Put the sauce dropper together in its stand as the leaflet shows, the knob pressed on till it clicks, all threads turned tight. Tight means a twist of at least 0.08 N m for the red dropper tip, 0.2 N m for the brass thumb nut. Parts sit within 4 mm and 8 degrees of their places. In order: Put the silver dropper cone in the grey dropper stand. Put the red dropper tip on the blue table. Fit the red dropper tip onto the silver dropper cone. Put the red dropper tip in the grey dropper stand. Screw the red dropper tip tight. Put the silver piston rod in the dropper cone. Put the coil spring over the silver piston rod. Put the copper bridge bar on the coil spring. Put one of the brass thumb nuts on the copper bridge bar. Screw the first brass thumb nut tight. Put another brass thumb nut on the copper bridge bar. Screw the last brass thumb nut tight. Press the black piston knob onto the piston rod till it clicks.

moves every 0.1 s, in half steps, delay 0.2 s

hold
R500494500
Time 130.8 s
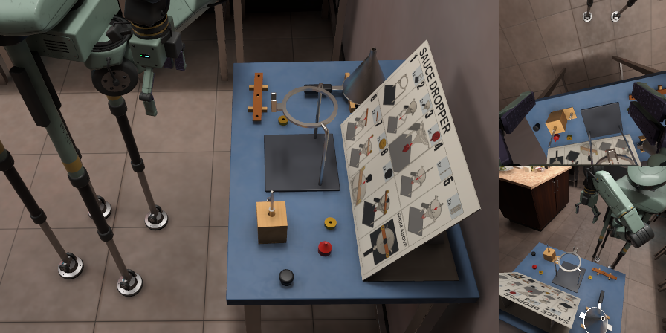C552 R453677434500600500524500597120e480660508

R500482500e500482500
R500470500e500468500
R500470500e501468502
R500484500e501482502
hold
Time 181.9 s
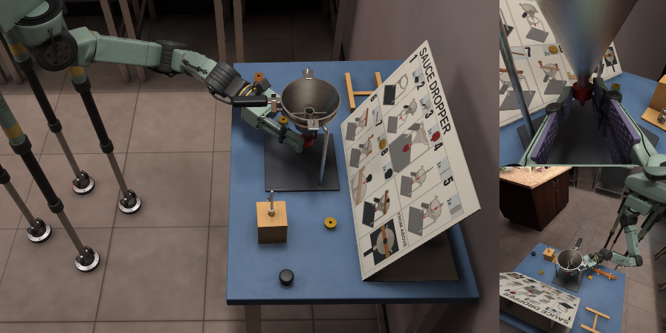C552 R522724443574512434434498425027e432756552

R499500498500500500492
hold
R499500498500496500500
R499500498500490500500
R498500494500478500500
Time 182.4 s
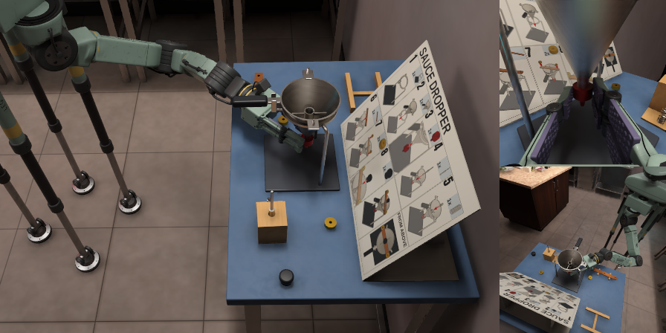C552 R522724443575512435435498424027e432757551

R497500492500462500500
R497500492500450500500
R497500492500442500500
R497502492501440502500
R497502491501440502500
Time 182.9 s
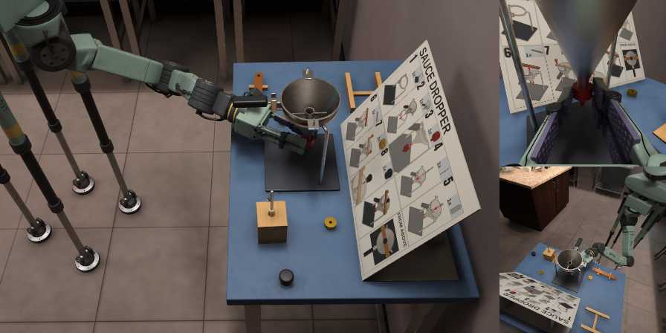C552 R522723442594512467467498406027e434765533

R497502491503440501500
R499502490501442502500
R501502491500442500500
R501502491500442500500
R499500492501450502500
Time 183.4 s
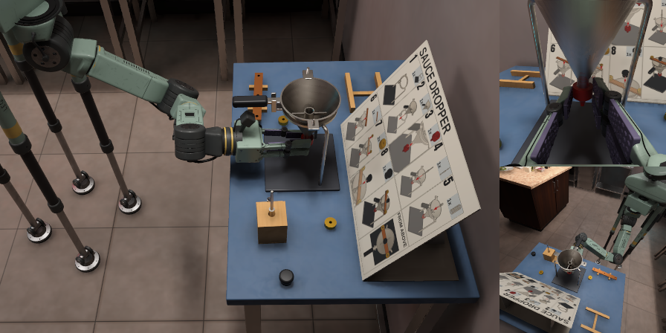C552 R521723440597512521521498402027e443758506

R498500494501466502500
R499500496500482500510
R499500498500494500507
hold
R500500500
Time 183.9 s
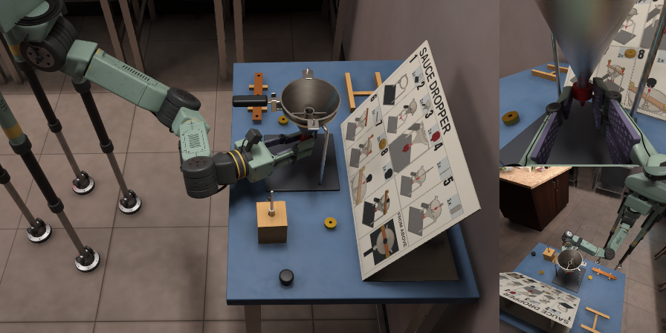C552 R521723439587512547548498412031e445750491

R500500500500506500505
R501502502500520500500
R500502506500538500511
R501500510500558500500
R501500510500570500500
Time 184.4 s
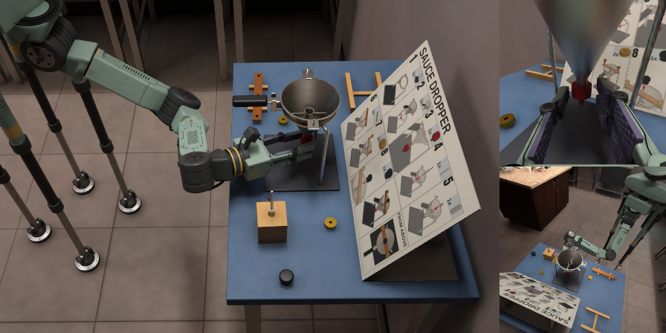C552 R521724439594512533534498406045e444754499

R500500513500576500500
R501500510500576500500
R501498508500574500500
R503498508499568498493
R503500508499562498500
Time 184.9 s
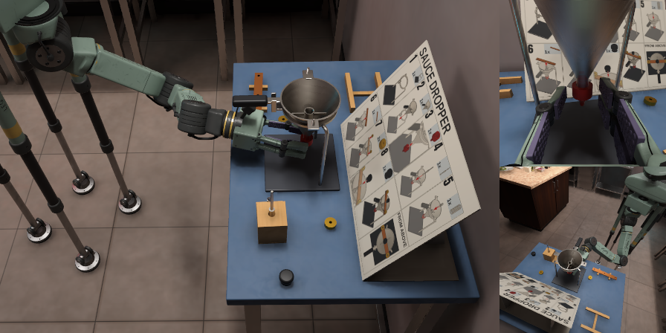C552 R521724442594513468468499405045e434766531

R503500508498550501492
R504498507498534501500
R504500505500520500500
hold
hold
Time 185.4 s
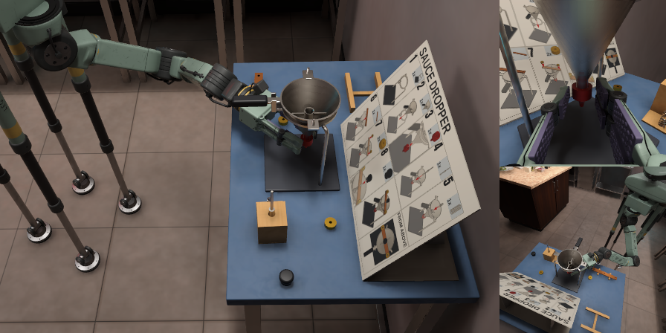C552 R522723443575511435435498424036e431759550

hold
hold
R500500500501500502484
hold
hold
hold
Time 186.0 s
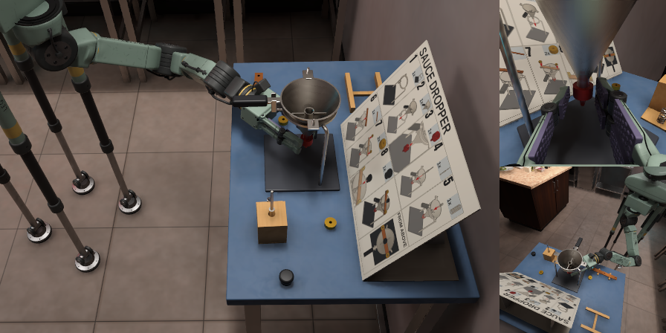C552 R522724444575512435434498425033e432758550

hold
hold
R500500500500500500492
hold
R499500498500498500500
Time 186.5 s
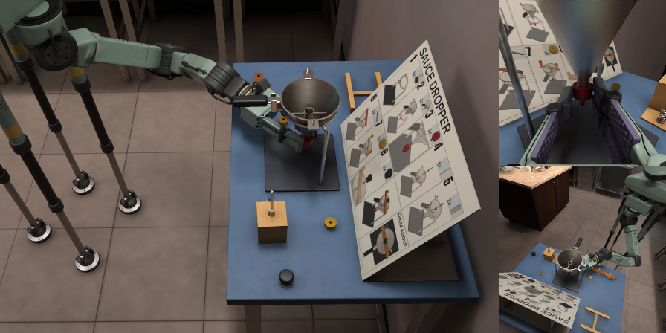C552 R522724444575512435434498425027e432758550

R499500498500492500500
R498500494500478500500
R497500492500462500500
R497500492500450500500
R497500492500442500500
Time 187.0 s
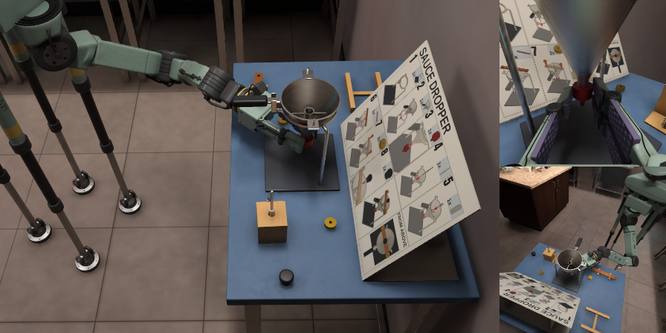C552 R522723443584512448447498415027e432763542

R497502491500440500500
R497502491500440500500
R499502492500440500500
R499502492501442502500
R499502492501442502500
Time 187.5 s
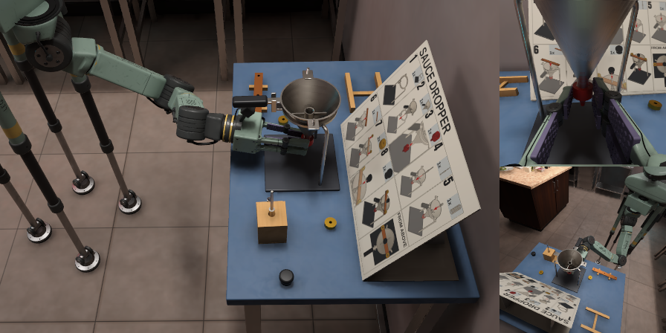C552 R521723441599511499499499400027e439763516

R501502489501442502500
R499500492500450500500
R497500492500466500500
R499500496500482500510
R499500496500492500507
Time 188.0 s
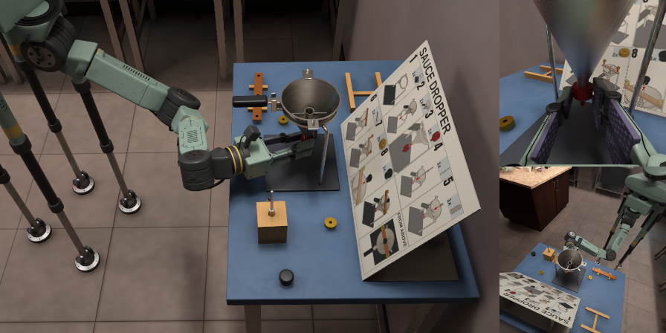C552 R522723439589512544544499410027e444751492

hold
hold
R501500504500508500506
R499500504500522500500
R500502506501540502511
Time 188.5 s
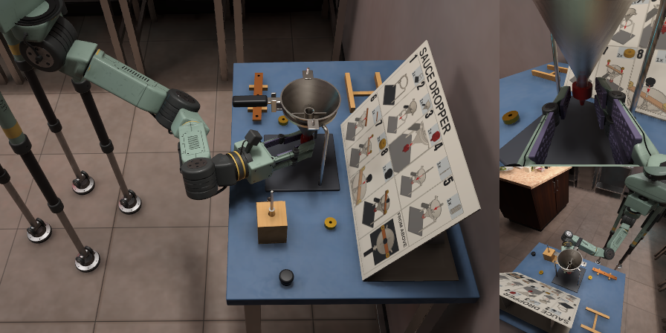C552 R521723439588511545546499411035e444751491

R501502508498558501500
R501500510498570501500
R499500511500576500500
R499500511500576500500
R501500510499572498500e460516619
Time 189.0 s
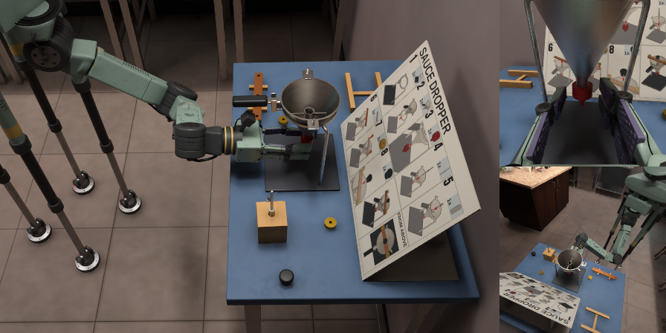C552 R521724441599513494494499400045e438764518

R503500508499568498493
R504498507500562500500
R502498506498548501491
R503498508498534501500
R504500505500522500500e504458549
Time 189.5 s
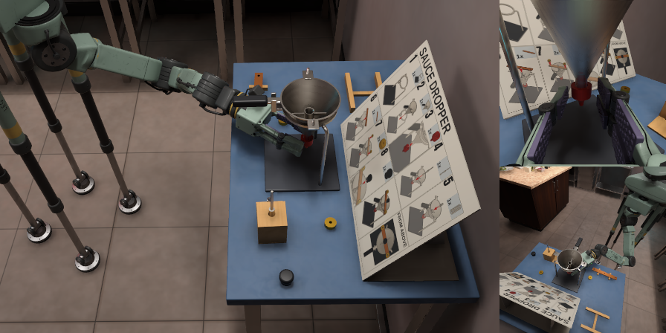C552 R522723443580512442441499419036e431762545

hold
hold
hold
R500500500500500500484
hold
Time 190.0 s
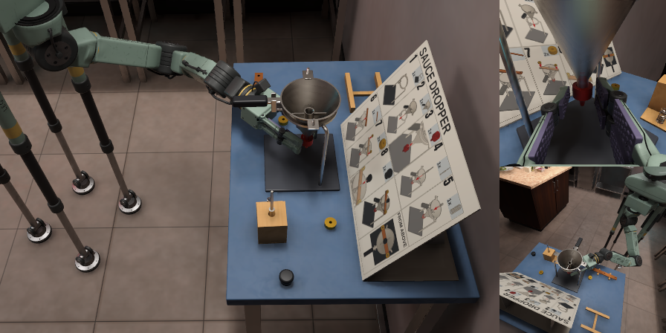C552 R522723443574512434434499425036e432757551

hold
hold
hold
hold
R500500500500500500492
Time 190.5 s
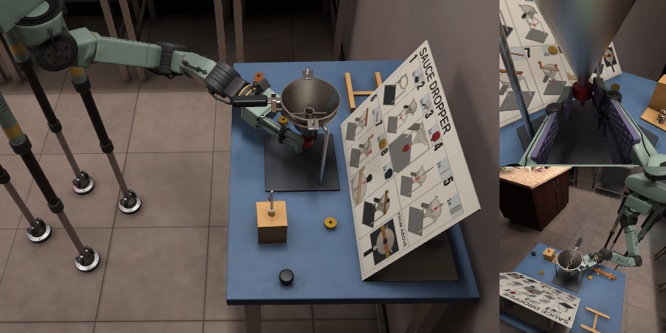C552 R522723443574512434434499425027e432757551

hold
R500502500501496502500
R499502498501490502504
R499502496500478500500
R498502494500462500500
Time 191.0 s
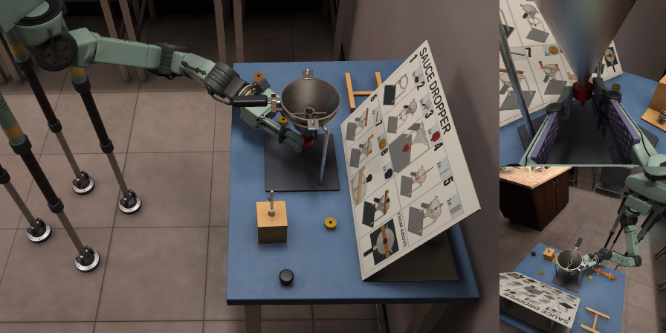C552 R522723443577512437437499423027e432758549

R497502492501450502500
R497502491501444502500
R497502491501442502500
R497502491500442500500
R499502490500440500500
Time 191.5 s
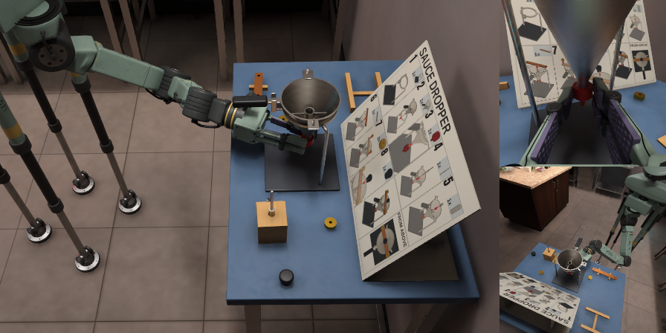C552 R521723442597512477477499403027e436765527

R499502490501442502500
R499502490501442502500
R501502489501442502500
R499500492500452500500
R497500492500466500500
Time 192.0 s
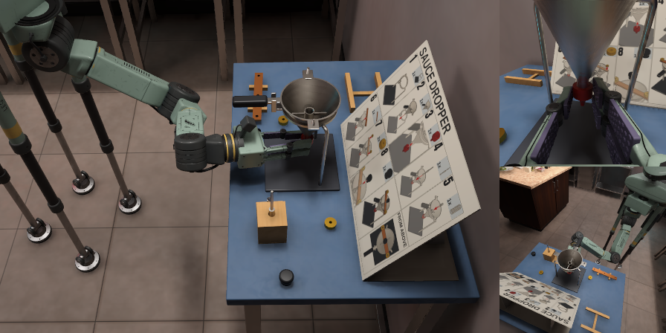C552 R521723440594512531532499405027e444755500

R498500494501482502510
R499500496501492502507
R499500498500498500500
hold
R501500502500508500506
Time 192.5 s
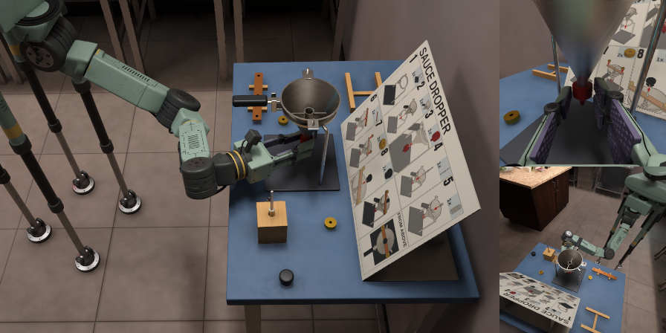C552 R521723439587512547548499412034e445750490

R499502504500522500500
R500502506500540500510
R501500508500558500500
R501500510500570500503
R501500510500576500500
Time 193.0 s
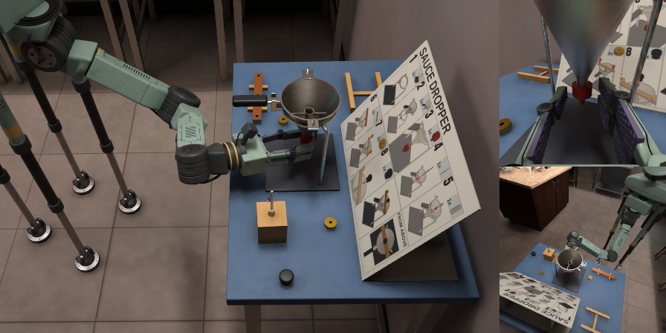C552 R521723440597512521522499402045e442758504

R501498510498574501497
R501500510498572501500
R503500508500568500492
R503498508499560498500e481470606
R503498508497550499496e491456592
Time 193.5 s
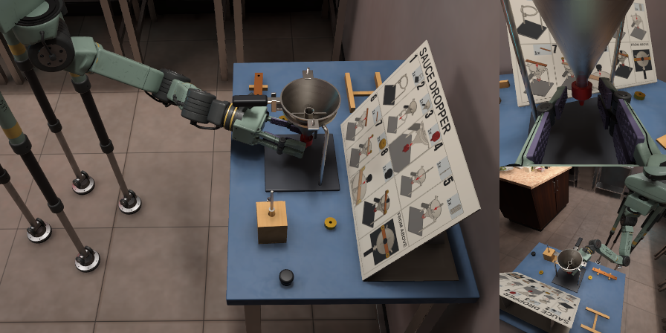C552 R521724442590513458457499409040e432766535

R504500507498536501500e499452572
R504500505501522502500e504458549
R503500503
hold
hold
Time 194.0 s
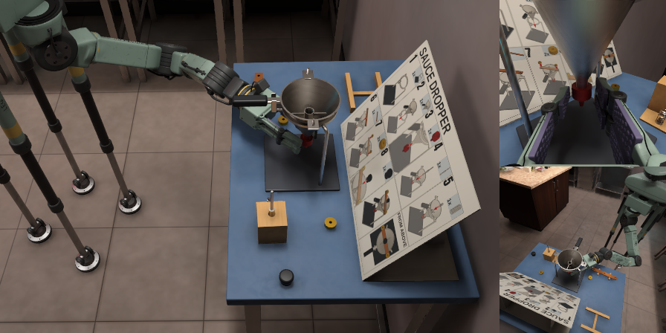C552 R522723443575512434434498425036e432757551

hold
R500500500500500500484
hold
hold
hold
hold
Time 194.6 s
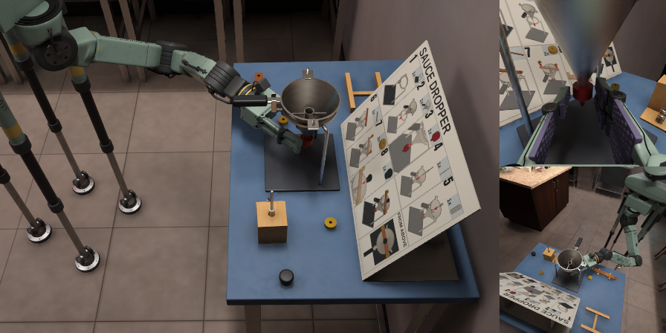C552 R522723443574512434434498425029e432757551

hold
R500500500500500500492
hold
R499500498500496500500
R499500498499490498500
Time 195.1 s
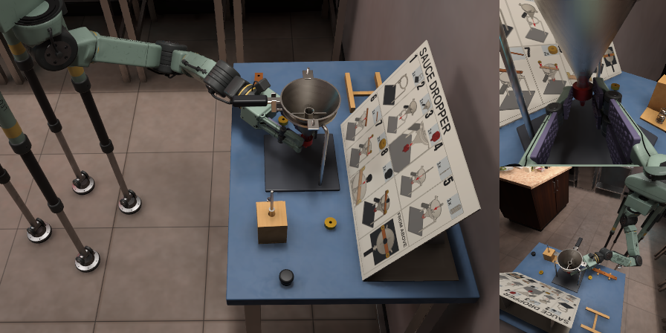C552 R522723443574512434434498425027e432757551

R499500496499478498500
R498500494500462500500
R496500493500450500500
R496502493500444500500
R497502492501442502500
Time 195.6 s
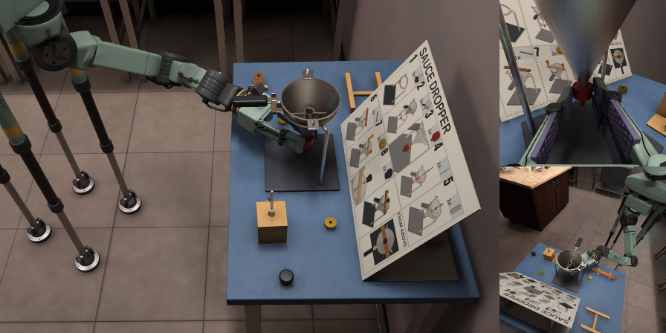C552 R522723443587512452451499413027e432765537

R497502491501440502500
R499502490501440502500
R499502492498442501500
R499502492498442501500
R501502491501440502500
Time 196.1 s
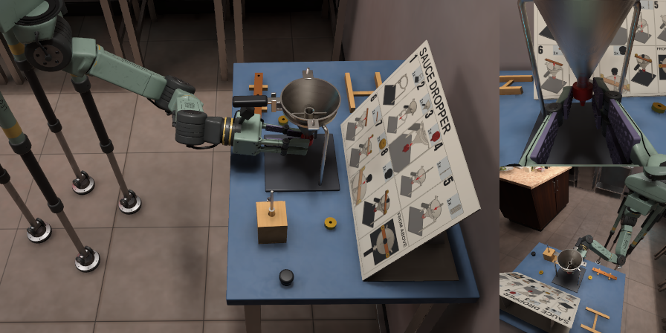C552 R521723441599511504504499400027e440761511

R499500492501450502500
R498500494498466501500
R499500496498482501510
R499500498500492500507
hold
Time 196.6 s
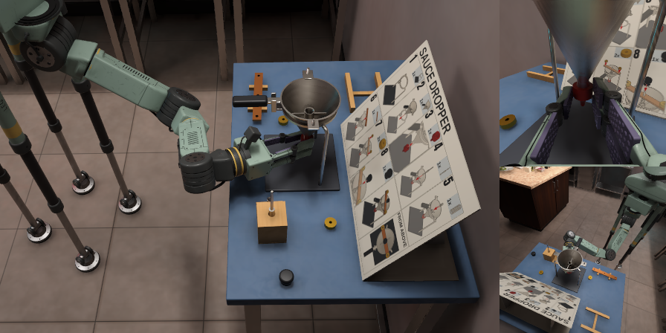C552 R522723439588512545546499411027e444750491

R500500500
R501500502500508500505
R499502503500520500500
R500502506500538500511
R501500508500560500500
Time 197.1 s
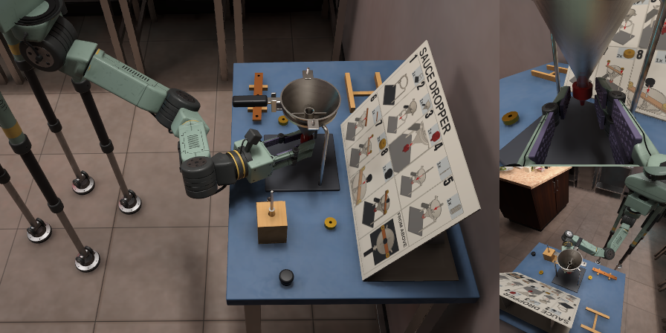C552 R521723439589512543544499410035e444752494

R501500510500572500500e469556627
R499500511500576500500
R501500510500576500500
R501500510500572500500
R503498509498568501493
